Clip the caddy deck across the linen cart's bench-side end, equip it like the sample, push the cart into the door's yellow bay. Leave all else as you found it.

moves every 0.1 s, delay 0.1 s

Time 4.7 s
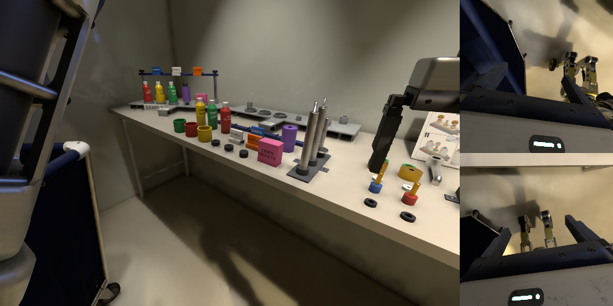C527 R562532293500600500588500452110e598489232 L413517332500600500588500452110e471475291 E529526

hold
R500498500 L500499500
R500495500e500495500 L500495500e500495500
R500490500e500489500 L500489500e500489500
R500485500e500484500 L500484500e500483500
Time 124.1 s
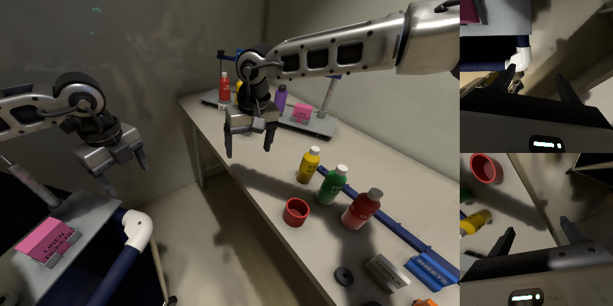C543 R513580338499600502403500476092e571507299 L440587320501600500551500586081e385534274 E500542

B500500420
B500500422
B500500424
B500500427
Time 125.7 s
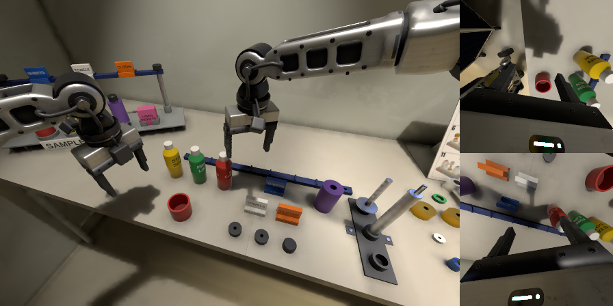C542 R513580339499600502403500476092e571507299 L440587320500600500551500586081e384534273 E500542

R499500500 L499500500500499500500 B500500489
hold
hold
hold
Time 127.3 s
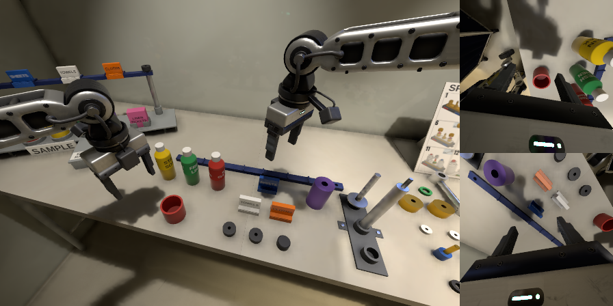C542 R534574335499600501427500431080e590506292 L443590319500600500558500581081e386535275 E500542

R528493495500481500500 L509505499500506500500
R528493495500481499497 L508506499500505500500
R528493495499482499500e518499485 L508506499500505500500
R528493495499482500497 L508506498500505500500
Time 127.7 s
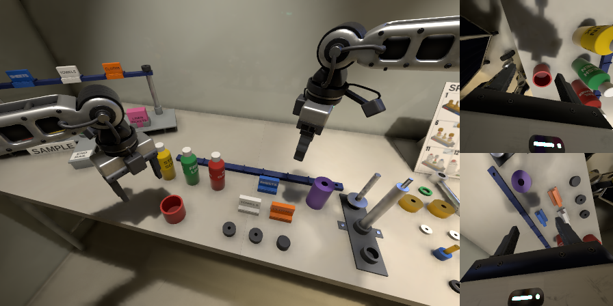C542 R547571332499600501450501414074e600507285 L447592319500600500564500577081e388536277 E500542

R528493495500481500500 L508506498500505500500
R527493495500481500497 L509506499500506500500
R527493495500482499500 L509505499500506500500
R528493495500482499497 L508505499500505500500
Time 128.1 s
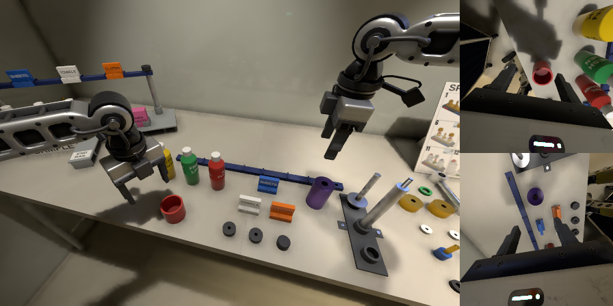C542 R559568330499600501476500403068e608508278 L451595318500600500571500571081e390537279 E500542

R528493495500481500500 L508506499500505500500
R528493495499481500497 L508506499500505500500
R528493495499481499500 L508506499500505500500
R527493495500482499497 L508506498500505500500
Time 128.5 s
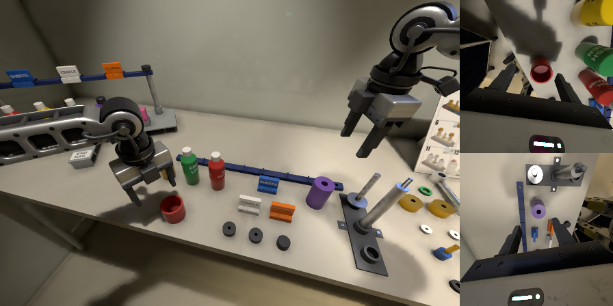C542 R570565328499600500501500400062e615511271 L454597318500600500575500566081e392538282 E500542

R527493495500482500500e510502485 L508505498500505500500
R528493495500481500497 L509505499500506500500
R528494495500481499500 L508505499500505500500
R527497495500482499497 L507505499500504500500
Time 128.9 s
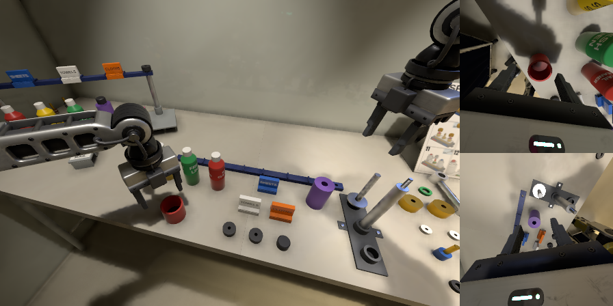C542 R584562325499600500532501405056e620513264 L458600317500600500581500558081e394540284 E500542

R523510496500485500500 L505504499500504500500
R517525497500489500497 L504503500500503500500
R509537498499494500500 L504502500500502500500
R503540500500498500497 L503502499500502500500
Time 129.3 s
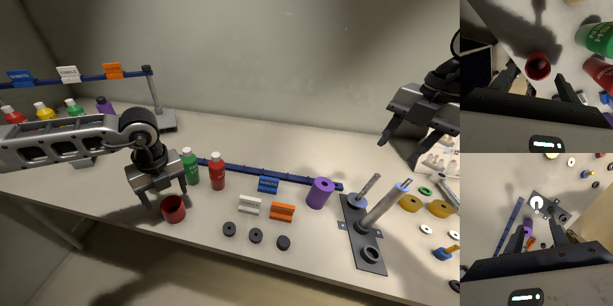C542 R593568324500600500551500414050e624517259 L460601317500600500584500554081e396541285 E500542

R500531500 L503503499500502500500
R500519500500500500497 L503502499500502500500
R500509500 L502501500
R499503500500500500497
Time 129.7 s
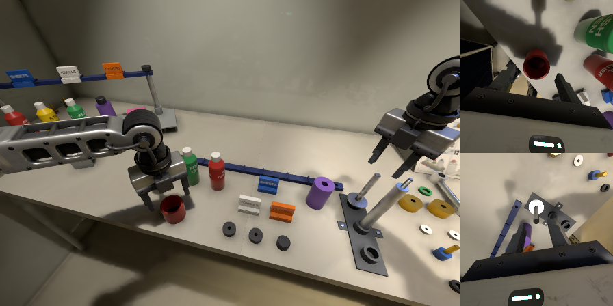C542 R593580324500600500551500414044e624521259 L462602317500600500586500552081e397541286 E500542

hold
hold
hold
R500505500 L499505500
R500512500500500499500e499499502 L499510500
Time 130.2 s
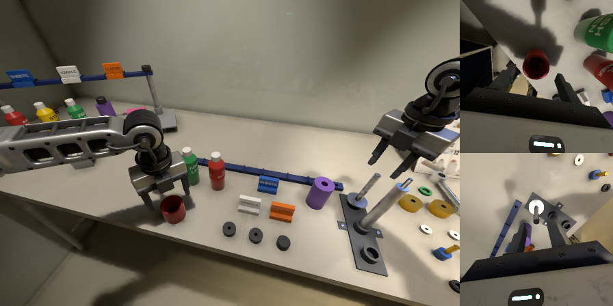C542 R593581324500600500551500414041e624521259 L462602317500600500586500552081e397541286 E500542

R500522500e499501503 L500514500
R500529500 L500517500
R501531499 L500519500
R500527500 L500518500
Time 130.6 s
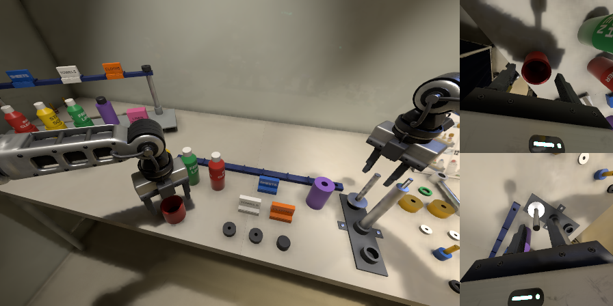C542 R593590324501600500551499414041e624522260 L462608317500600500586500552081e397544286 E500542

R500519500 L500514500
R500513500 L500510500
R500507500 L500505500
L500502500
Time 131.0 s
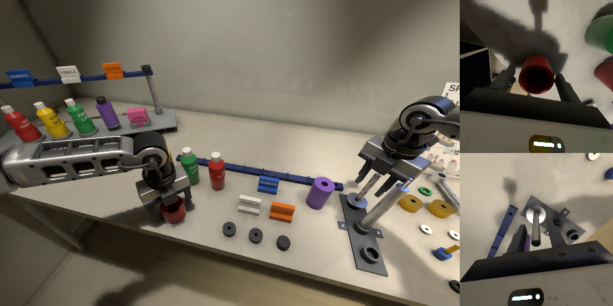C542 R593598324500600500551500414041e624525261 L462614317500600500586500552081e398547285 E500542

hold
hold
R500499500500500500460 L500500500500500500460
L500500500500500500460
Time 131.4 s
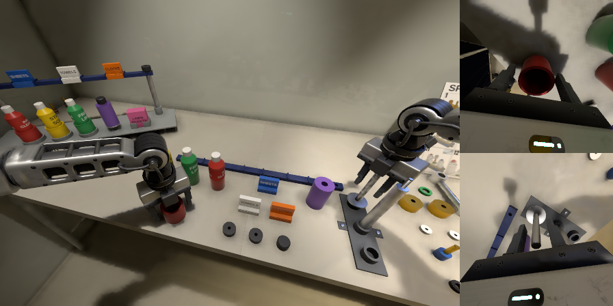C542 R593599324501600500551500414040e624525262 L462615317500600500586500552081e398547285 E500542

R500500500 L500500500500500500460
L500500500500500500490
R500499500 L500499500500500500490
R500494500 L500496500500500500490
R500485500 L499493500
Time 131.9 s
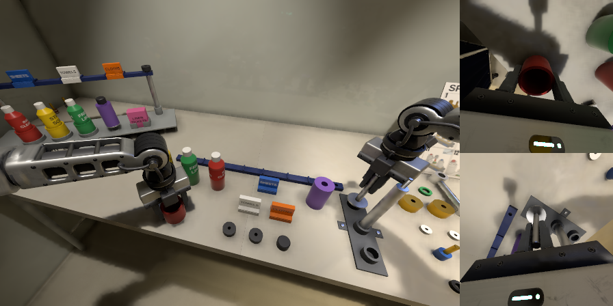C542 R593599324501600500551500414013e624525261 L462615317500600500586500552059e398547285 E500542

R500470500 L498491500
R499457500 L497490500500499500500
R497450500e499484497 L492487499500497500500
R491450501 L487484499500496500500
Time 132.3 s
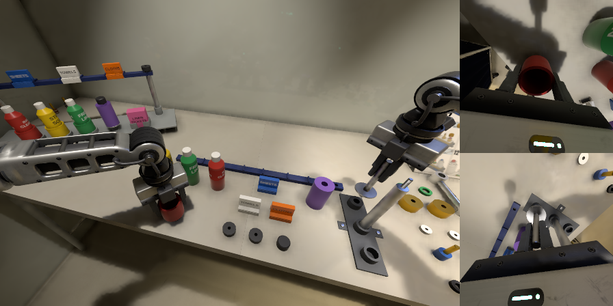C542 R593585324500600500551500414013e624523259 L460611317500600500585500553059e397545285 E500542

R475462502500501500500 L484483499500496500500
R458477504 L484483499500495500500
R449487504500501500500 L481483499500494500500
R446491504500502500500 L477483498500493500500
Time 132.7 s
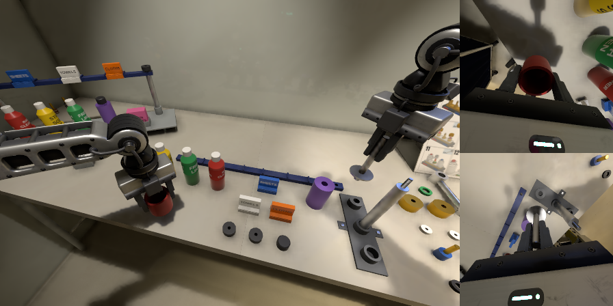C542 R579570325501600500551500414013e621516264 L454603316500600500581500559059e392542281 E500542

R445492504e475484529 L476482498500492500500
R445492504500501500500e472484529 L476482498500492500500
R446492504500502500500e469486529 L477482498500493500500
R446493504e467488527 L477482498500493500500
